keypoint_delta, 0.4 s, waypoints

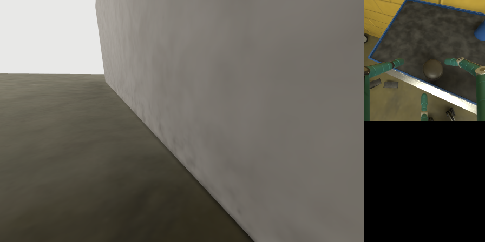R -1018 -242 -1622, -46 85 26, 85 34 39, 103, tips 0 -58 199, 50 29 200, -50 29 199. Base. Camera 898, 1 32 95, 100 -2 0

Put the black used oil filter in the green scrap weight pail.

R454528548555554499581502461 B501500500
